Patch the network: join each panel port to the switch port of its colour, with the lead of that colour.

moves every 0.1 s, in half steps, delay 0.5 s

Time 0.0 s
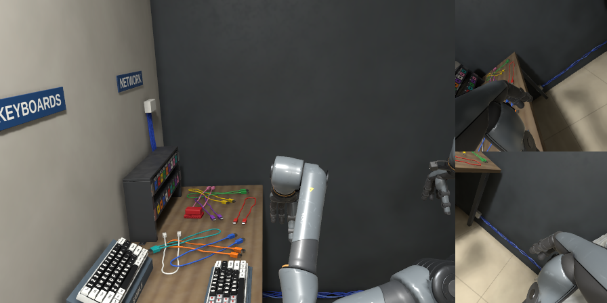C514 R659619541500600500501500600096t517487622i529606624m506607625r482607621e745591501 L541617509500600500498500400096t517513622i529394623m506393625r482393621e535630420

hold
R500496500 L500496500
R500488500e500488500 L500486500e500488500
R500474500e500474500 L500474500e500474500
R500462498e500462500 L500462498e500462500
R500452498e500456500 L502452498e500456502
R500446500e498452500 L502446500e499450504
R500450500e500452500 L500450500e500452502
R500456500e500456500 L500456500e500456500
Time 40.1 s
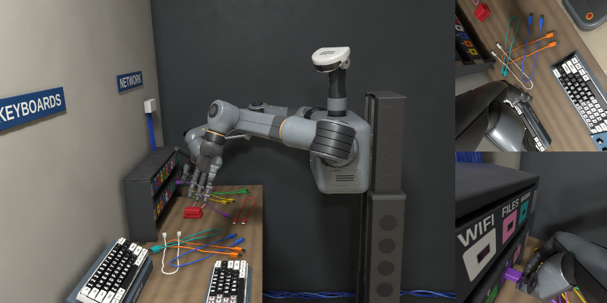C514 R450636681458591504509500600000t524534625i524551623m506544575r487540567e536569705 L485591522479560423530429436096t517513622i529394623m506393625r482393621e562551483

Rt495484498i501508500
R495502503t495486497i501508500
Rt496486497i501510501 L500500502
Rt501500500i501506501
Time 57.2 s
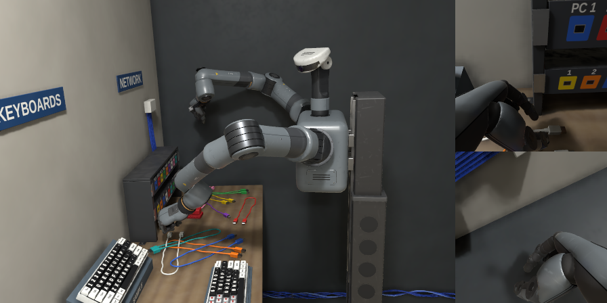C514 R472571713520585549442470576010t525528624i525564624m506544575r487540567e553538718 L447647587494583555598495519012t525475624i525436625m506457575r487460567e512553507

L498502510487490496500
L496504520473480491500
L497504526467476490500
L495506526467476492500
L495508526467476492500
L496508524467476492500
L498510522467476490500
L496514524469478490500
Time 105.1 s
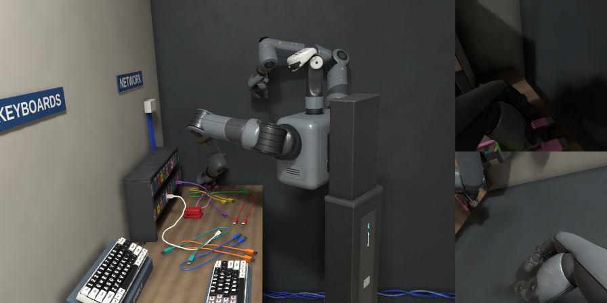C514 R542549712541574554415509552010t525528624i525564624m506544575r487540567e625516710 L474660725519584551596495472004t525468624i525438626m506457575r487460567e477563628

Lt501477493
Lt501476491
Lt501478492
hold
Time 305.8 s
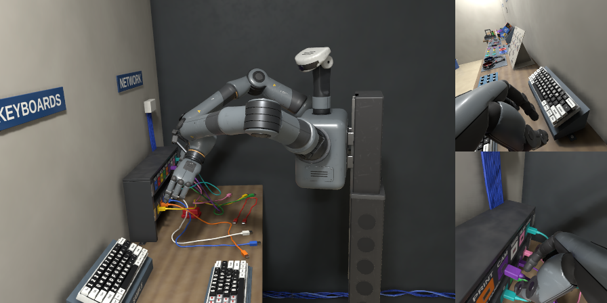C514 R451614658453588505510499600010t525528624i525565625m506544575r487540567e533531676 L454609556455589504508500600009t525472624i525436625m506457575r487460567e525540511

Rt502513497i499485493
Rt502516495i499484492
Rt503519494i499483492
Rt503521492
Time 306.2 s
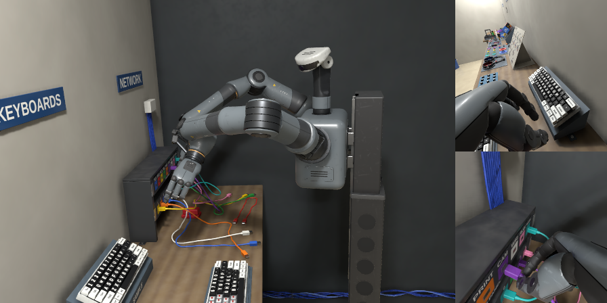C514 R451614658453588505510499600000t525535624i524555624m506544575r487540567e533531676 L454609556455589504508500600009t525472624i525436625m506457575r487460567e525540511

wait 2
R494500501
R487500502
R483500503
R479500502
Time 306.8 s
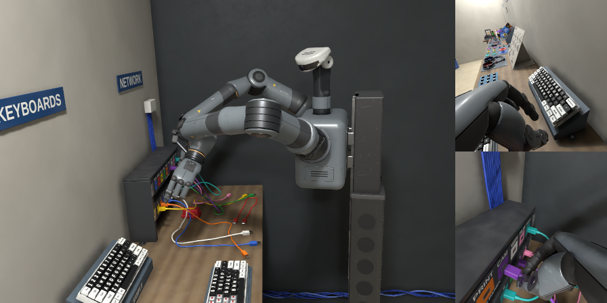C514 R451614658453588505510499600000t525537625i524555624m506544575r487540567e533531676 L454609556455589504508500600009t525472624i525436625m506457575r487460567e525540511

R475500504
R473500505t501503498i500494497
R473502505t501505497i499491495
R471502503t503508496i499488494
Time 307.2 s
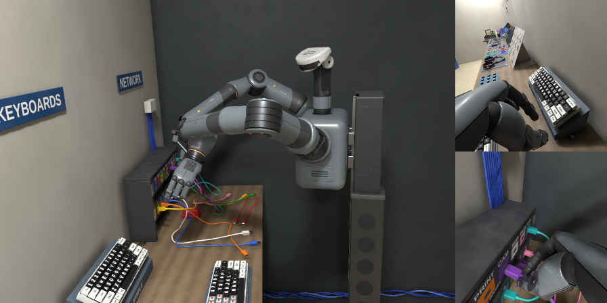C514 R451614658454589505510499600000t525537625i524555624m506544575r487540567e533531676 L454608556455589504508500600009t525472624i525436625m506457575r487460567e525540511

R469502501t506512496i499485493
R466502498t508517495
R464502498t510520494i499487494 L490506498
R468502498
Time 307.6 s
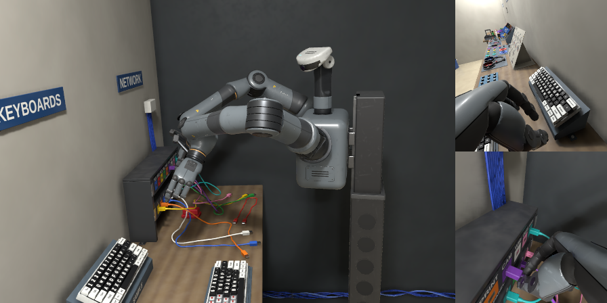C514 R449613659454589505510499599000t523536624i524554623m506544575r487540567e532533676 L455608556455589504509500600009t525472624i525436625m506457575r487460567e525540511

R484504497 L488508498
R501504496e510482500
R503504496e509486497
R500502498t501502499i500493498
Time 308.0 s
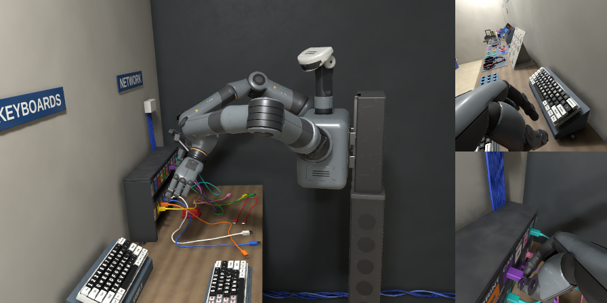C514 R448613659455589506511499599000t522536624i524554623m506544575r487540567e531534675 L455608556454589504509500600009t525472624i525436625m506457575r487460567e525540511

R500500500t500503499i499488497 L500500502
Rt500504498
R498502500t501507497i499486495
Rt500505498i499491496
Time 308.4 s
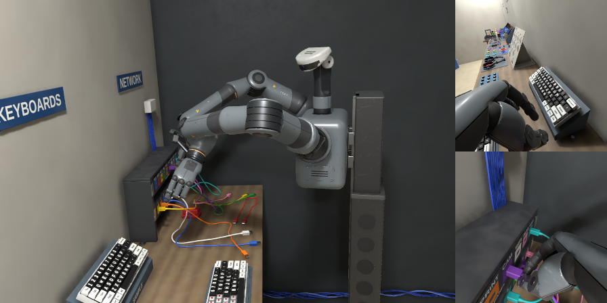C514 R449613659454588505510499600000t525538624i524556623m506544575r487540567e532532675 L454608556455589504508500600009t525472624i525436625m506457575r487460567e525540511

Rt503491498i501508500 L498500500
Rt504483498 L500500500
Rt505481497i501508500
R500500498t500492500i501509500 L500500498
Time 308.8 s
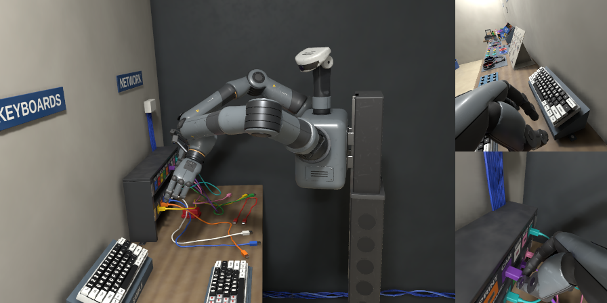C514 R449613659453588505510499600000t524535624i524554624m506544575r487540567e532531675 L454608556455589504508500600009t525472624i525436625m506457575r487460567e525540511

Rt497504502i500505501
R500500500t497509502i500502501
Rt499508501i500499501
Rt500505500
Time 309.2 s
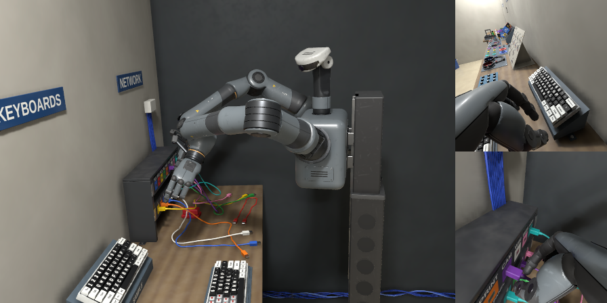C514 R449613659453588505510499600012t527524623i525560624m506544575r487540567e532531675 L454609556455589504508500600009t525472624i525436625m506457575r487460567e525540511

Ri500499500
hold
hold
R508484499
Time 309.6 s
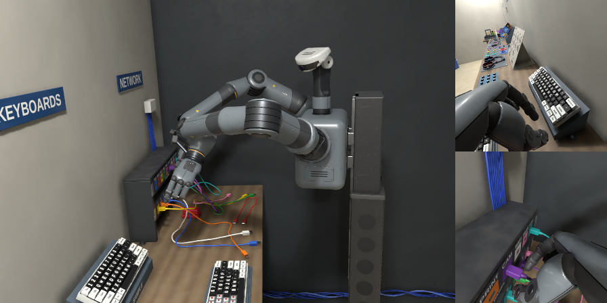C514 R449614658453588505510499600014t526524624i525566625m506544575r487540567e532531675 L454609556455589504508500600009t525472624i525436625m506457575r487460567e525540511

R519470497
R531464495
R546470492500496500500
R564476483498480500500
R576484473498464498500
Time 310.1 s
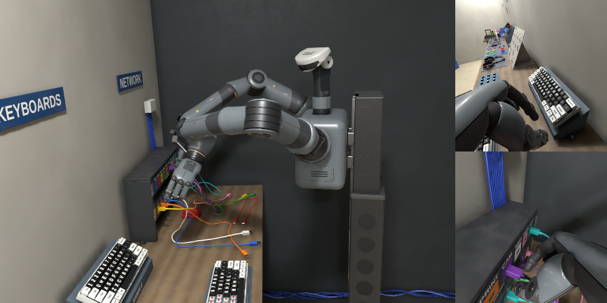C514 R449614658453588505510499600010t526528624i525564625m506544575r487540567e532531675 L454609556455589504508500600009t525472624i525436625m506457575r487460567e525540511

R575502467498452498500
R564520463498448498500
R555534463499446496500
R549540462499446496500e520490522
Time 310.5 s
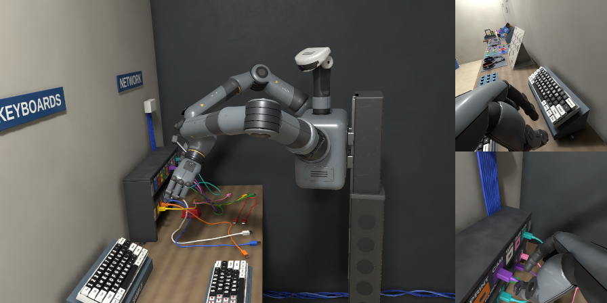C514 R455607658453588505509499600010t526528624i525564625m506544575r487540567e537525678 L454609556455589504508500600009t525472624i525436625m506457575r487460567e525540511

R548544462499446496500e515494517
R550546460499446496500
R549550462498446498500
R545556463498448498500
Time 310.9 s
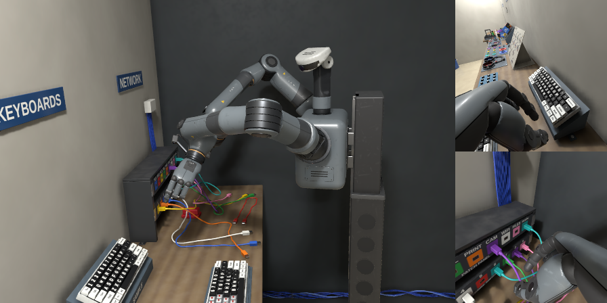C514 R471607650455589488476501597010t526528624i525564625m506544575r487540567e547517685 L454608556455589504508500600009t525472624i525436625m506457575r487460567e525540511

R543564463501448496500
R543574463501446496500
R541586467501446496500
R536592472500450498500e451556501
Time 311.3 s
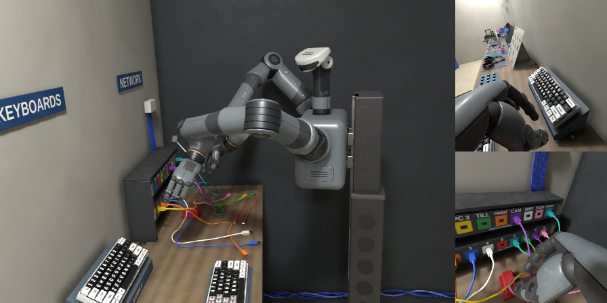C514 R482617642466590472439502580010t526528624i525564625m506544575r487540567e550515690 L454609556455589504508500600009t525472624i525436625m506457575r487460567e525540511

R522582480500464498500
R512564490500480500500
R503534496500492500500
R500510500
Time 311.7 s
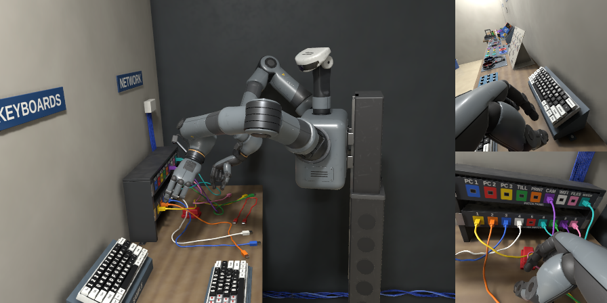C514 R492630633482590461413504549010t526528624i525564625m506544575r487540567e546520692 L454608556455589504508500600009t525472624i525436625m506457575r487460567e525540511

hold
hold
R517506497
R533516496
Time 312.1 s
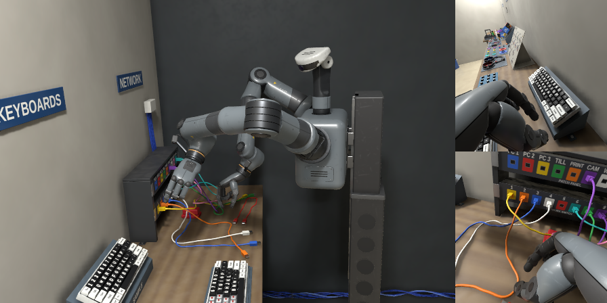C514 R498648628495591458403506524010t526528624i525564625m506544575r487540567e537532692 L454609556455589504508500600009t525472624i525436625m506457575r487460567e525540511

R538524495
R537528497
R525532498
R510534500e483532493
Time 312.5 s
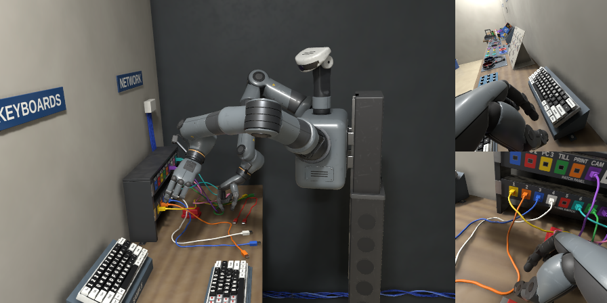C514 R498649628495590458403506523010t526528624i525564625m506544575r487540567e536533692 L454608556455589504508500600009t525472624i525436625m506457575r487460567e525540511

R502530500
R500522500
R500510500
hold
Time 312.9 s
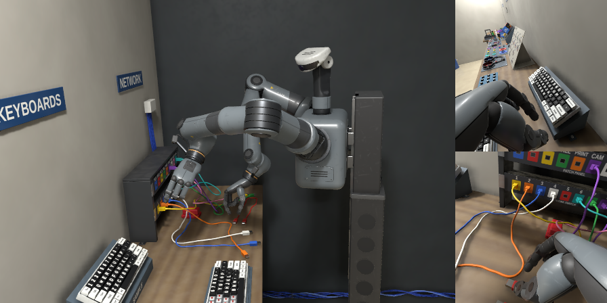C514 R504653627495590458403506523010t526528624i525564625m506544575r487540567e533538694 L454609556455589504508500600009t525472624i525436625m506457575r487460567e525540511

hold
Rt499508500i499496500
Ri499486496
hold
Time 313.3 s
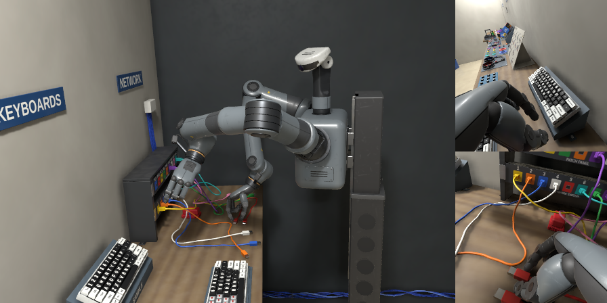C514 R506660627495590457403506523010t526528624i525564625m506544575r487540567e530544693 L454609556455589504508500600009t525472624i525436625m506457575r487460567e525540511

Rt500505500i499490497
Rt500510499
Rt501516497
Rt501520495
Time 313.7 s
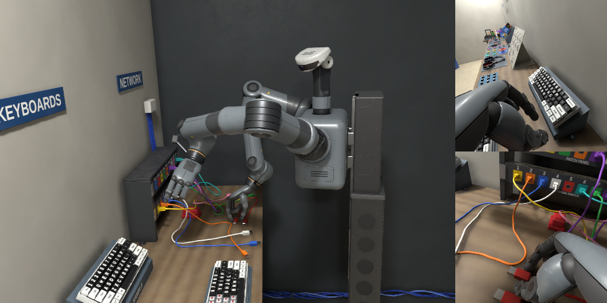C514 R506660627495590457403506523010t526528624i525564625m506544575r487540567e530544693 L454609556455589504508500600009t525472624i525436625m506457575r487460567e525540511

R500502500t501522493
Rt501522492
hold
hold
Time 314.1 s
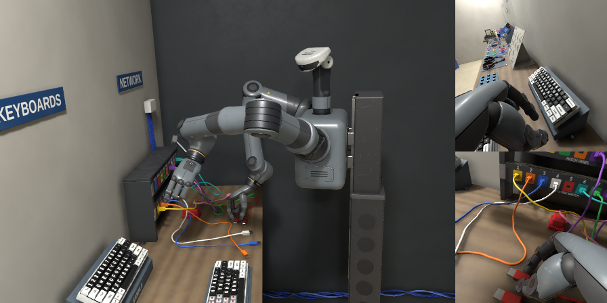C514 R507660627495590457403506523003t525531625i524558624m506544575r487540567e530544693 L454609556455589504508500600009t525472624i525436625m506457575r487460567e525540511

hold
R496482501
R492458501500502500500
R483430505500510500500
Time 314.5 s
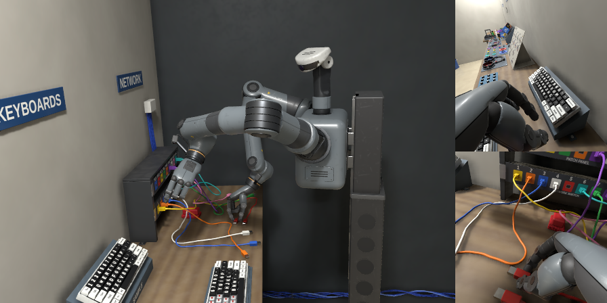C514 R507660627495590457403506523000t525536625i525561625m506544575r487540567e530544693 L454608556455589504508500600009t525472624i525436625m506457575r487460567e525540511

R472410509502522500500
R457410515502534502500e543428487
R446426519500544502500e531448485
R441442522500548502500 L500500500
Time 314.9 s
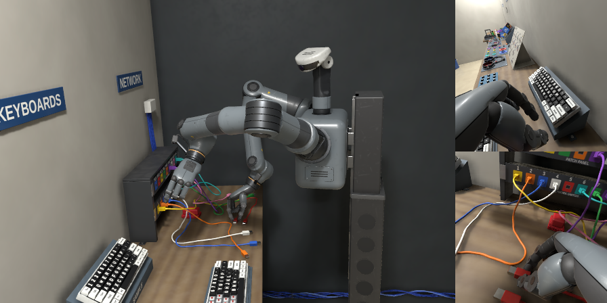C514 R506658627495590457403506523000t525538624i525564626m506544575r487540567e531543693 L454609556455589504508500600009t525472624i525436625m506457575r487460567e525540511

R441456524500548500500
R441468524502546500500
R441476524502546502500
R443484522502548502500
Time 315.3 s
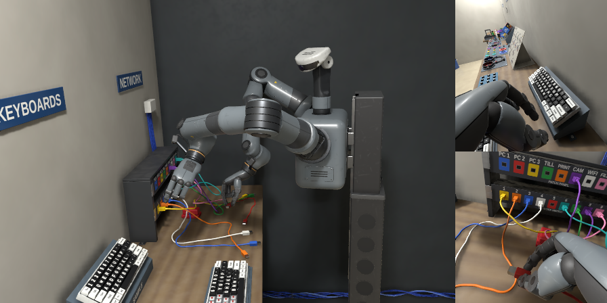C514 R502644629490591459406505534000t524539624i525564626m506544575r487540567e539529693 L454608556455589504508500600009t525472624i525436625m506457575r487460567e525540511

R445490523502548500500
R443494522502548500500
R443498522502548502500
R444504520502548502500e470532462
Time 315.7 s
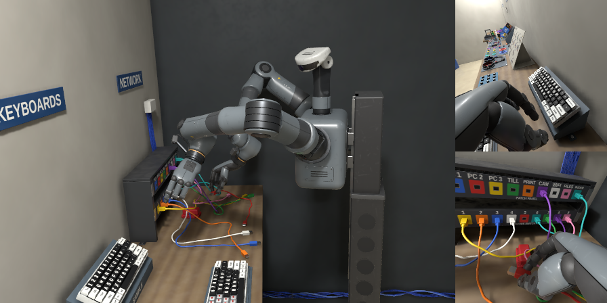C514 R487631635474591467427504568000t524539624i525564626m506544575r487540567e541525690 L454609556455589504508500600009t525472624i525436625m506457575r487460567e525540511

R442510520502546500500e469538460
R440518520502546500500
R440526520502546502500
R449528515502534502500
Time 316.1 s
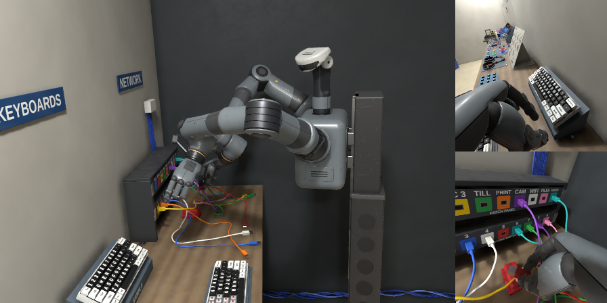C514 R474629640464591479455502589000t524539624i525564626m506544575r487540567e536528685 L454609556455589504508500600009t525472624i525436625m506457575r487460567e525540511

R460526509502522500500
R479516504
R493504503500502502500
R500498502
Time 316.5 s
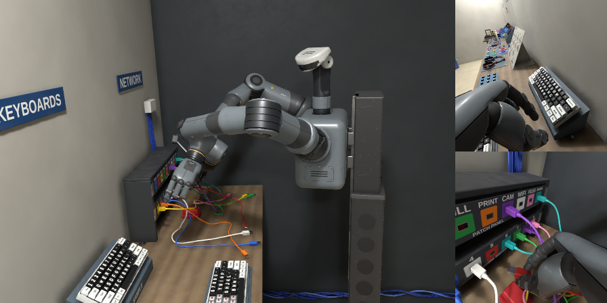C514 R462631645459591495489501599000t524539624i525564626m506544575r487540567e529537677 L454608556455589504508500600009t525472624i525436625m506457575r487460567e525540511

hold
R498498500502500500500
R491498496506506499500
R485496495513512498500
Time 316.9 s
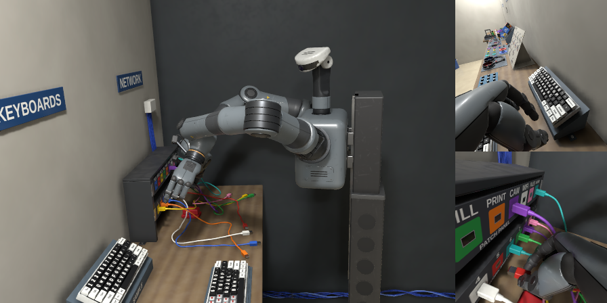C514 R453637647459591504508500600000t524539624i525564626m506544575r487540567e525548671 L454609556455589504508500600009t525472624i525436625m506457575r487460567e525540511

R481498493516512499500
R481498493514512499500
R486498498508508499500
R490498500
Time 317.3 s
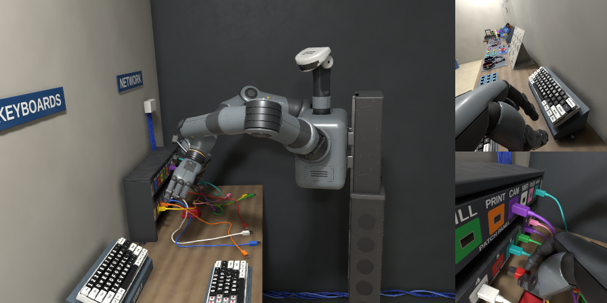C514 R453636647458591503508500600000t524539624i525564626m506544575r487540567e525548671 L454608556455589504508500600009t525472624i525436625m506457575r487460567e525540511

R491500503
R492500501
R492500501
R492500501
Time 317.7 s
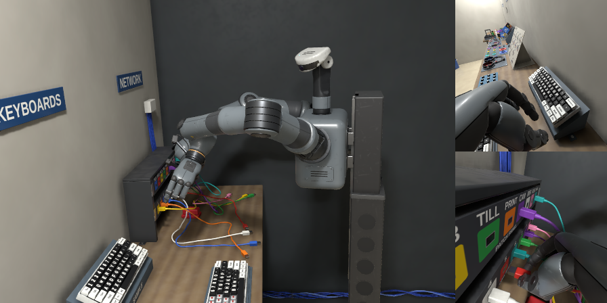C514 R449636646460590517516489598000t524539624i525564626m506544575r487540567e523554662 L454609556455589504508500600009t525472624i525436625m506457575r487460567e525540511

R492498501
hold
hold
R491500503
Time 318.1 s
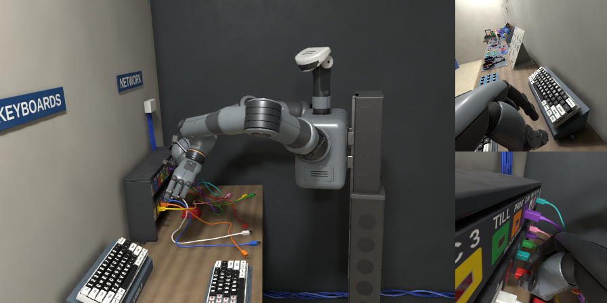C514 R447636646460590518518488598000t524539624i525564626m506544575r487540567e523556660 L454608556455589504508500600009t525472624i525436625m506457575r487460567e525540511

R487500502
R487500502
hold
hold
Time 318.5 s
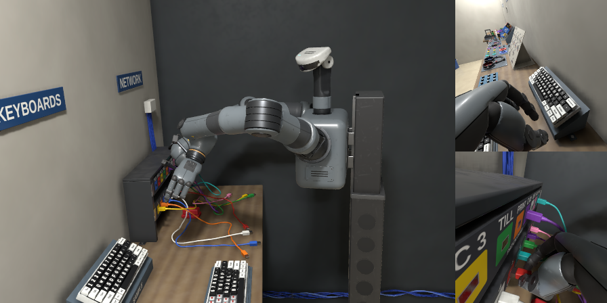C514 R446635646460590518518488598000t524539624i525565626m506544575r487540567e523557660 L454608556455589504508500600009t525472624i525436625m506457575r487460567e525540511

R487502504
R483502503
hold
hold
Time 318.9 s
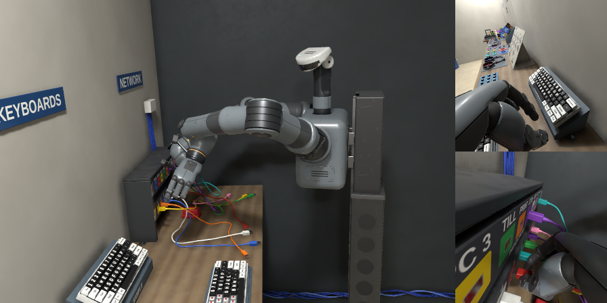C514 R446635646460590518518488598000t523540624i525565626m506544575r487540567e523558660 L454608556455589504508500600009t525472624i525436625m506457575r487460567e525540511

hold
Rt506483501i500499498
Rt510479500i500501499
Rt512479498i500501498
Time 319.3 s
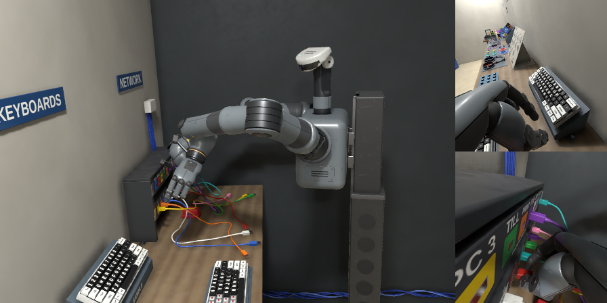C514 R445635646460590518518488598000t522540623i525565626m506544575r487540567e523559659 L454608556455589504508500600009t525472624i525436625m506457575r487460567e525540511

Rt502489500i500499498
Rt497493502i500498499
R498498498500500500500t492497504i500498501
Rt489504503
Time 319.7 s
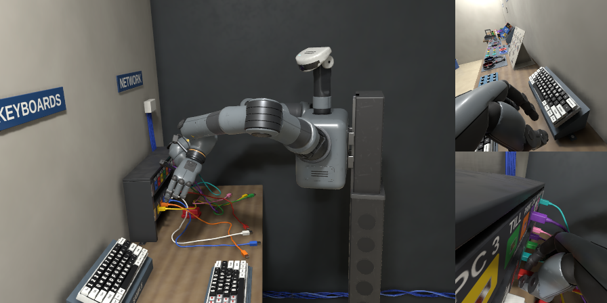C514 R444635646460590518518488598000t523538623i525565626m506544575r487540567e523559659 L454608556455589504508500600009t525472624i525436625m506457575r487460567e525540511

Rt488505502
R500502498t492506500
Rt501505499
Rt507501499i500498500
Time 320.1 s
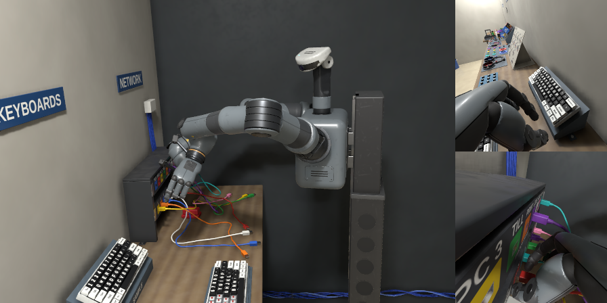C514 R444635647460590518518488598015t528523624i525565623m506544575r487540567e523559659 L454608556455589504508500600009t525472624i525436625m506457575r487460567e525540511

Rt508497499i500497500
R502500500i499496499
R508502501496496499500i500495498
R516504503492494501500
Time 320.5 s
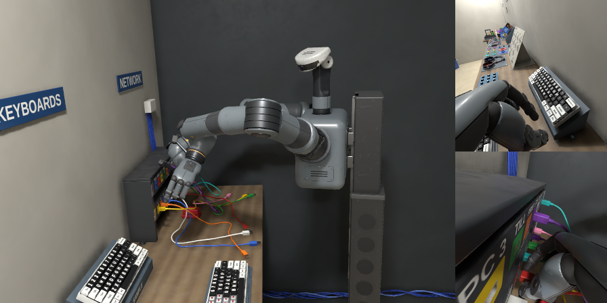C514 R443635646460590518518488598009t516529626i525565625m506544575r487540567e523559659 L454609556455589504508500600009t525472624i525436625m506457575r487460567e525540511

R522504502489492502500
R524502502489492502500i500499500
R524502504490492500500t501500500i500502501
R520504504490494500500i500504502
